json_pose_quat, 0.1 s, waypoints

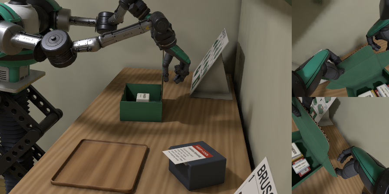R 668 -158 182, -20 3 -98, 84 52 -15, 23, tips 15 28 124, 24 66 125, 6 66 125, -10 40 66, -21 39 59. L 618 10 262, 18 3 -98, -98 -12 -18, 0, tips 15 -37 124, 24 -49 124, 6 -49 122, -10 -43 59, -21 -39 55. Base. Camera 770 -1414 533, -14 94 -32, 99 16 2
{"right": {"position": [0.668, -0.158, 0.182], "rotation": [0.094, -0.487, -0.867, 0.033], "gripper": 0.023, "thumb": [0.015, 0.028, 0.124], "index": [0.024, 0.066, 0.125], "middle": [0.006, 0.066, 0.125], "ring": [-0.010, 0.040, 0.066], "little": [-0.021, 0.039, 0.059]}, "left": {"position": [0.618, 0.010, 0.262], "rotation": [0.071, -0.744, 0.661, -0.059], "gripper": 0.000, "thumb": [0.015, -0.037, 0.124], "index": [0.024, -0.049, 0.124], "middle": [0.006, -0.049, 0.122], "ring": [-0.010, -0.043, 0.059], "little": [-0.021, -0.039, 0.055]}, "base": [0.000, 0.000, 0.000]}

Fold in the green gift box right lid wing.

{"right": {"position": [0.670, -0.158, 0.180], "rotation": [0.095, -0.487, -0.867, 0.034], "thumb": [0.015, 0.027, 0.124], "index": [0.024, 0.067, 0.125], "little": [-0.020, 0.039, 0.059]}, "left": {"position": [0.620, 0.009, 0.253], "rotation": [0.069, -0.745, 0.661, -0.057], "gripper": 0.001, "thumb": [0.019, -0.067, 0.109], "index": [0.019, -0.035, 0.118], "middle": [0.005, -0.040, 0.118], "ring": [-0.011, -0.044, 0.056], "little": [-0.021, -0.040, 0.052]}}
